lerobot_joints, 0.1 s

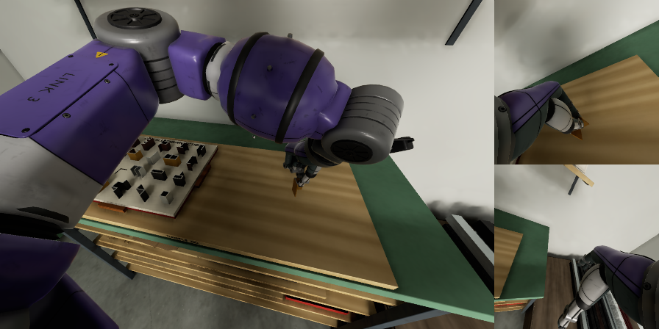R joints 170 76 -79 116 -85 114 -129, 370 -340 365, 0 0 -100, 97 -26 0, 96, tips 15 -12 123, 21 106 124, 4 106 125, -13 107 122. L joints 140 22 -103 114 74 -100 126, 492 52 111, 0 0 -100, -80 -60 0, 0, tips 15 -40 125, 16 -53 126, 6 -44 69, -10 -41 61. Torso joints 357. Base. Head 27 40. Camera 183 38 396, 68 35 -64, 45 -89 0
{"right_j1.pos": 169.6, "right_j2.pos": 76.0, "right_j3.pos": -79.4, "right_j4.pos": 115.6, "right_j5.pos": -84.5, "right_j6.pos": 114.2, "right_j7.pos": -128.5, "right_grip.pos": 100, "right_thumb_x.pos": 15.0, "right_thumb_y.pos": -12.0, "right_thumb_z.pos": 123.1, "right_index_x.pos": 21.1, "right_index_y.pos": 105.6, "right_index_z.pos": 124.2, "right_middle_x.pos": 4.0, "right_middle_y.pos": 106.3, "right_middle_z.pos": 125.3, "right_ring_x.pos": -12.5, "right_ring_y.pos": 106.7, "right_ring_z.pos": 121.6, "left_j1.pos": 140.5, "left_j2.pos": 22.0, "left_j3.pos": -103.4, "left_j4.pos": 114.2, "left_j5.pos": 74.0, "left_j6.pos": -99.9, "left_j7.pos": 126.4, "left_grip.pos": 0, "left_thumb_x.pos": 14.8, "left_thumb_y.pos": -40.0, "left_thumb_z.pos": 124.5, "left_index_x.pos": 16.3, "left_index_y.pos": -52.9, "left_index_z.pos": 126.0, "left_middle_x.pos": 6.5, "left_middle_y.pos": -43.6, "left_middle_z.pos": 68.7, "left_ring_x.pos": -9.8, "left_ring_y.pos": -41.2, "left_ring_z.pos": 61.4, "t1.pos": 357.5, "forward.pos": 0.0, "left.pos": 0.0, "turn_left.pos": 0.0, "pan.pos": 27.0, "tilt.pos": 40.1}

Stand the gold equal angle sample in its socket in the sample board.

{"right_j1.pos": 169.7, "right_j2.pos": 75.8, "right_j3.pos": -79.4, "right_j4.pos": 115.6, "right_j5.pos": -84.4, "right_j6.pos": 114.4, "right_j7.pos": -128.4, "right_grip.pos": 100, "right_thumb_x.pos": 14.9, "right_thumb_y.pos": -12.0, "right_thumb_z.pos": 123.1, "right_index_x.pos": 21.1, "right_index_y.pos": 105.6, "right_index_z.pos": 124.3, "right_middle_x.pos": 3.9, "right_middle_y.pos": 106.3, "right_middle_z.pos": 125.3, "right_ring_x.pos": -12.6, "right_ring_y.pos": 106.7, "right_ring_z.pos": 121.6, "left_j1.pos": 143.2, "left_j2.pos": 32.3, "left_j3.pos": -104.6, "left_j4.pos": 123.1, "left_j5.pos": 72.7, "left_j6.pos": -98.8, "left_j7.pos": 123.1, "left_grip.pos": 0, "left_thumb_x.pos": 15.3, "left_thumb_y.pos": -45.9, "left_thumb_z.pos": 122.8, "left_index_x.pos": 17.2, "left_index_y.pos": -46.9, "left_index_z.pos": 124.2, "left_middle_x.pos": 6.5, "left_middle_y.pos": -43.6, "left_middle_z.pos": 68.9, "left_ring_x.pos": -9.8, "left_ring_y.pos": -41.3, "left_ring_z.pos": 61.4, "t1.pos": 357.0, "forward.pos": -0.1, "left.pos": -0.1, "turn_left.pos": 0.0, "pan.pos": 27.0, "tilt.pos": 40.0}
